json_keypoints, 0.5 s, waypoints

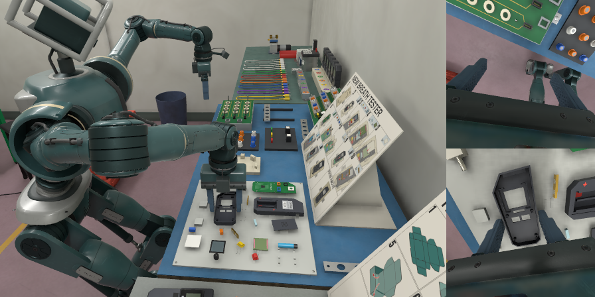R 423 -209 17, 0 0 -100, 99 -12 0, 59. L 388 343 146, 0 0 -100, 0 -100 0, 110. Base. Camera 404 -881 567, 3 87 -49, 100 -6 -5
{"right": {"points": [423.4, -208.7, 137.0, 383.9, -204.1, 17.0, 462.7, -213.7, 16.9]}, "left": {"points": [387.5, 342.6, 265.9, 387.7, 277.6, 145.9, 387.5, 407.6, 145.9]}, "base": [0.0, 0.0, 0.000]}

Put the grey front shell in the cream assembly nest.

{"right": {"points": [423.0, -206.6, 149.9, 386.5, -203.3, 30.0, 459.1, -210.3, 29.9]}, "base": [-0.2, -0.1, 0.000]}
